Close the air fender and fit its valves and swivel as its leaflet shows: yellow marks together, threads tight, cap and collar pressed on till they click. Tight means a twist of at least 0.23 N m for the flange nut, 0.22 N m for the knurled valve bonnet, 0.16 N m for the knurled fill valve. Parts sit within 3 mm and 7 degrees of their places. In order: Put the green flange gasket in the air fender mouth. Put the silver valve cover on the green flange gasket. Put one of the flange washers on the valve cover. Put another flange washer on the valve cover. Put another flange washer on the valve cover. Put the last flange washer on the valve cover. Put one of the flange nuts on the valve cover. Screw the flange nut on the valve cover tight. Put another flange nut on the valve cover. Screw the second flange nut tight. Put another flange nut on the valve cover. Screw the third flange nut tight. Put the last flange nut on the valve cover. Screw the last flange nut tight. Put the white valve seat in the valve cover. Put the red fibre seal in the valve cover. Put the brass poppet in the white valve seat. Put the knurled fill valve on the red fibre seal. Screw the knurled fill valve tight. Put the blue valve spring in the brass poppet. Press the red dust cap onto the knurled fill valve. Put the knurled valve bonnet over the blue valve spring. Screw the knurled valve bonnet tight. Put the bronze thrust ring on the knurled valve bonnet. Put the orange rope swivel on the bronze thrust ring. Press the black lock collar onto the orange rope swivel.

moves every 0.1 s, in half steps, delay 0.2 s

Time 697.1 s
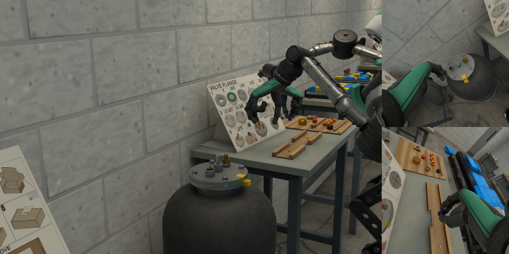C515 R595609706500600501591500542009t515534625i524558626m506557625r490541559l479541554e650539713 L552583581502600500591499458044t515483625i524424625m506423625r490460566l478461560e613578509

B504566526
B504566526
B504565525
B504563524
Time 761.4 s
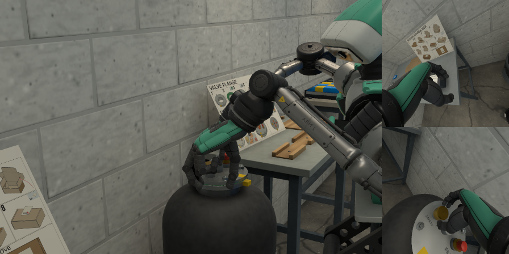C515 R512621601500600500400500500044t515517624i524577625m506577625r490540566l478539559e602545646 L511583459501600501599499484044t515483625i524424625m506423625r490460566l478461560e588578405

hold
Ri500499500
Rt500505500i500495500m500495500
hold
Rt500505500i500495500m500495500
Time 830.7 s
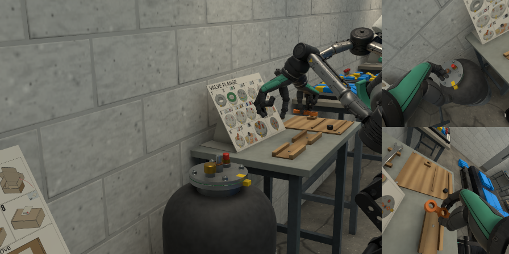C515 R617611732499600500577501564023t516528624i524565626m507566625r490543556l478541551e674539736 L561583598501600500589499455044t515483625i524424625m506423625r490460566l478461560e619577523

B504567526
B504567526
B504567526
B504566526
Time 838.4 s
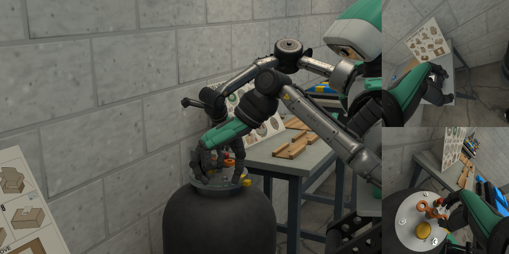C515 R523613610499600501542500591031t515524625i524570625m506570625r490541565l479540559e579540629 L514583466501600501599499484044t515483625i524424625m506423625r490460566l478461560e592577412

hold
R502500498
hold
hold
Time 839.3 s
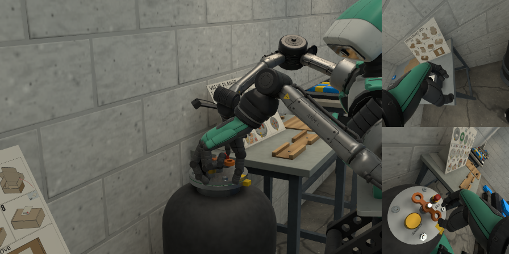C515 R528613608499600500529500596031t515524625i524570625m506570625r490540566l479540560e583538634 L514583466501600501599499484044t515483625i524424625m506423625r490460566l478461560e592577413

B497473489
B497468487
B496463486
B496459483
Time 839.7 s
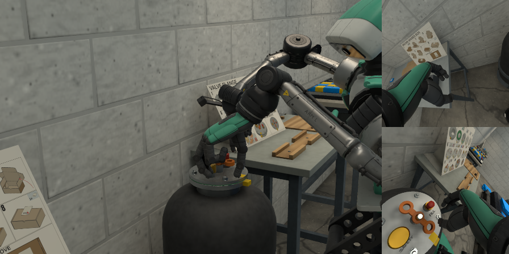C515 R534613618499600500531500595031t515524625i524570625m506570625r490540566l479540560e589538643 L516583477501600501598499481044t515483625i524424625m506423625r490460566l478461560e593577421

B495454481
B495450480
B494446479
B494443477
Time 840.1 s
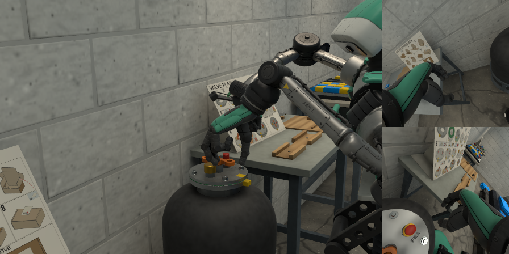C515 R545613637499600500535500593031t515524625i524570625m506570625r490540566l479540560e602538659 L521583497502600501597499477044t515483625i524424625m506423625r490460566l478461560e595577438

B493440476
B493438475
B493435474
B493434474
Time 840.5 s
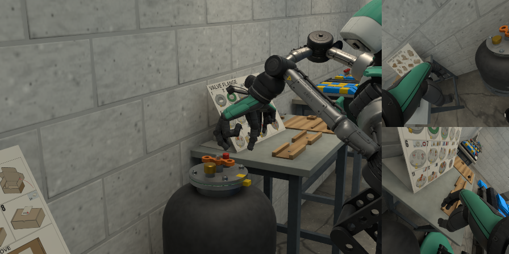C515 R563613664499600500541500591031t515524625i524570625m506570625r490540566l479540560e620538682 L529583525502600501596499470044t515483625i524424625m506423625r490460566l478461560e599577462

B492433474
B492433473
B492432472
B492433473
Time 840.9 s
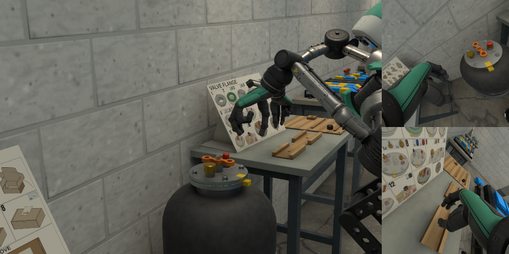C515 R585613693499600500548501588031t515524625i524570625m506570625r490540566l479540560e644538706 L541583557502600500593499463044t515483625i524424625m506423625r490460566l478461560e606577488

B492433474
B493435474
B493437474
B493439475
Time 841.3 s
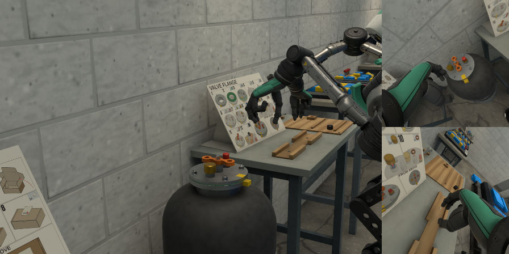C515 R610613721499600500555501584031t515524625i524570625m506570625r490540566l479540560e670538730 L556583589502600500590499456044t515483625i524424625m506423625r490460566l478461560e616577515

B494441477
B494445478
B494449479
B495452481
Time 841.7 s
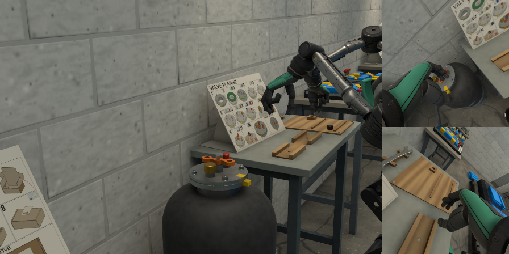C515 R635613744499600500561501580031t515524625i524570625m506570625r490540566l479540560e695538749 L572583617502600500587499450044t515483625i524424625m506423625r490460566l478461560e626577539

B496456483
B496461484
B496466486
B497471488
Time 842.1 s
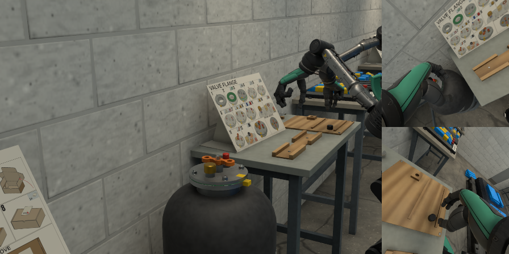C515 R656613762499600500565501576031t515524625i524570625m506570625r490540566l479540560e716538763 L585583638501600500584499445044t515483625i524424625m506423625r490460566l478461560e635577557

B498476491
B498481493
B499487495
B499493497
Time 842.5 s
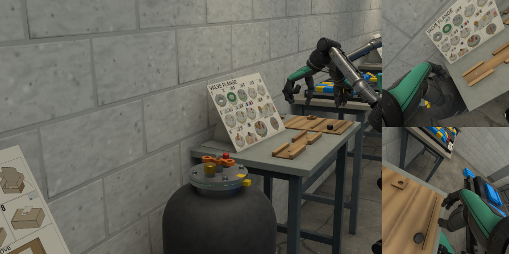C515 R670613772499600500568501574031t515524625i524570625m506570625r490540566l479540560e730538771 L595583651501600500582499442044t515483625i524424625m506423625r490460566l478461560e641577569

hold
hold
hold
hold
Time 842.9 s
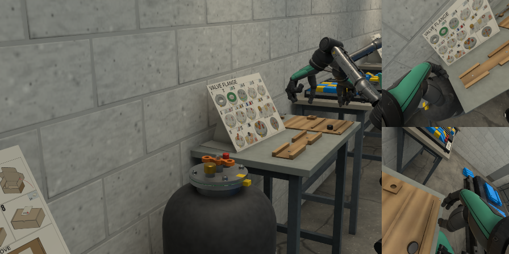C515 R674613775499600500568501573031t515524625i524570625m506570625r490540566l479540560e734538774 L597583655501600500581499441044t515483625i524424625m506423625r490460566l478461560e643577572

hold
hold
hold
hold
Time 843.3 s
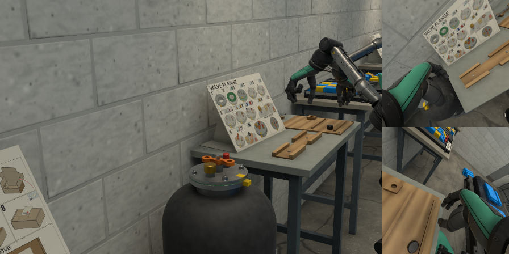C515 R673613775499600500568501573031t515524625i524570625m506570625r490540566l479540560e734538773 L597583654502600500581499441044t515483625i524424625m506423625r490460566l478461560e643577572

R486508487t500495500i500505500m500504500
R469520473i500506500m500505500
R450530455500498500500
R440536445
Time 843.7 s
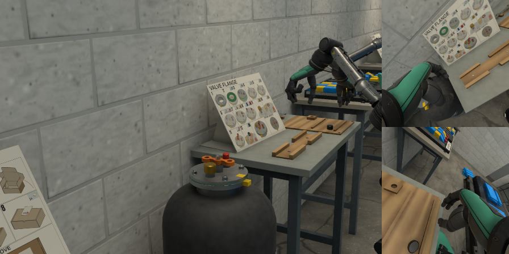C515 R673613774499600500568501573033t515523625i524571626m506571625r490540566l479540560e733538773 L597583654502600500581499441044t515483625i524424625m506423625r490460566l478461560e643577572

R439536447t500499500
R450532455500498500500
R465522469
R479512482
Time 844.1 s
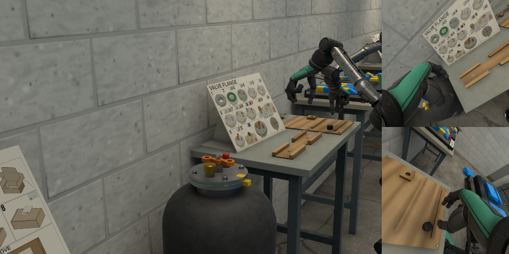C515 R661620764500600500568500573042t515519624i524576626m506575625r490540566l479540560e719543767 L597583654502600500581499441044t515483625i524424625m506423625r490460566l478461560e643577572

R489506492
R495504495
hold
R498500498
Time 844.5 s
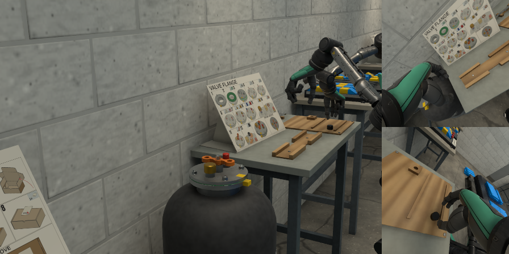C515 R656624760500600500567500574042t515519624i524576626m506575625r490540566l479540560e713546764 L597583654501600500581499441044t515483625i524424625m506423625r490460566l478461560e643577572

hold
hold
hold
R500514500502500500500
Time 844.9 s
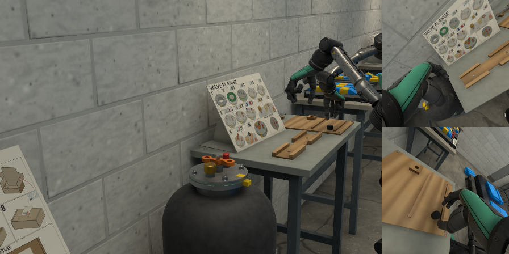C515 R655624759500600500567500574042t515519624i524576626m506575625r490540566l479540560e713547763 L597583654502600500581499441044t515483625i524424625m506423625r490460566l478461560e643577572

R500532500
R500542500
R500542502
R500534500
R500522500
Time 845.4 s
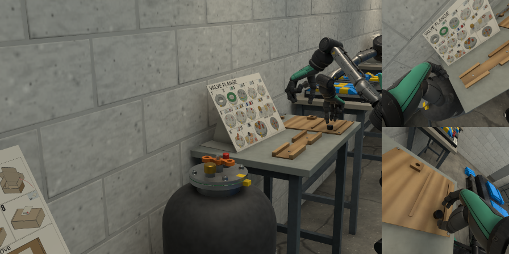C515 R655629759500600501567500574042t515519624i524576626m506575625r490540566l479540560e712549763 L597583654502600500581499441044t515483625i524424625m506423625r490460566l478461560e643577571

R500512500
hold
hold
R502498500
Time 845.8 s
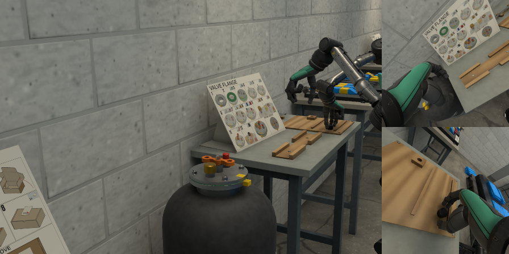C515 R655635759500600501567500574042t515519624i524576626m506575625r490540566l479540560e711553763 L597583654502600500581499441044t515483625i524424625m506423625r490460566l478461560e643577572

hold
Rt500503500i500497500m500498500
Rt500505500i500494500m500495500
Rt500505500
Rt500505500i500494500m500495500
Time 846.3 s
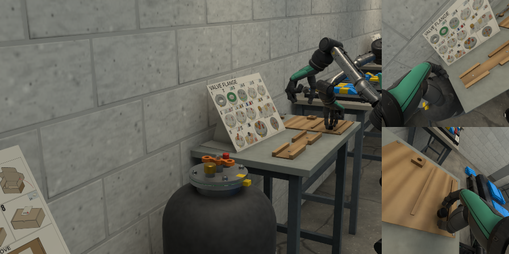C515 R655635759500600501567500574041t515519624i524575626m506575625r490540566l479540560e711552763 L597583654502600500581499441044t515483625i524424625m506423625r490460566l478461560e643577572

Rt500504500i500494500m500495500
Rt500504500i500494500m500495500
Rt500504500i500494500m500495500
Rt500505500i499496500m500495500
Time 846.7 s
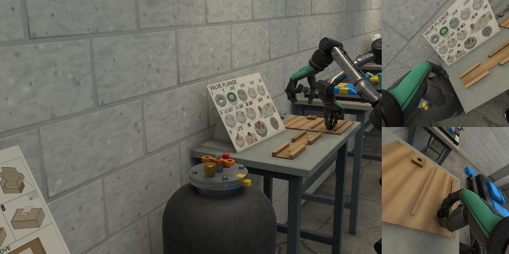C515 R655635759500600501567500574028t515525625i524567626m506569625r490540566l479540560e711552763 L597583654502600500581499441044t515483625i524424625m506423625r490460566l478461560e643577572

Rt500500499i499499500m500495500
Rt500507498i499496499m500498499l500500499
Rt501514496i499493497m500496497r500500497l500500498
Ri499493498m500497498l501500497
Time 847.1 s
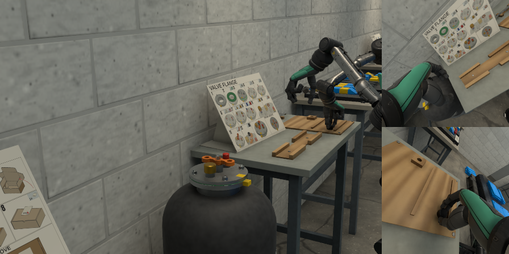C515 R655635759500600501567500574023t515526625i524564626m506564626r490540566l479540560e711552763 L597583654502600500581499441044t515483625i524424625m506423625r490460566l478461560e643577572

Rm500496498r500500497
Rm500495498r500500497l501501498
R500498500i499493498r500500497l500500498
R500488500i499492498r500500497l500500498
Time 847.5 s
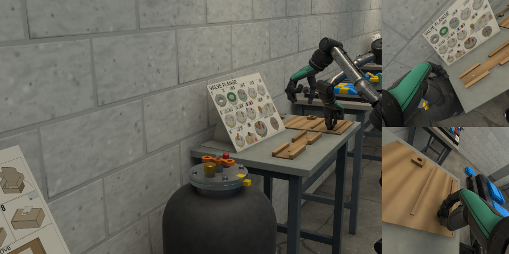C515 R655635759500600501567500574021t515528624i524564626m506565625r490540563l479540557e711552763 L597583654502600500581499441044t515483625i524424625m506423625r490460566l478461560e643577572

R500476500t502513497r500500497l500500498
R500462500t502514497m499494498l500501498
R504450501r500501498l500501498
R514438513500502500500t502514496r500501498l500501498
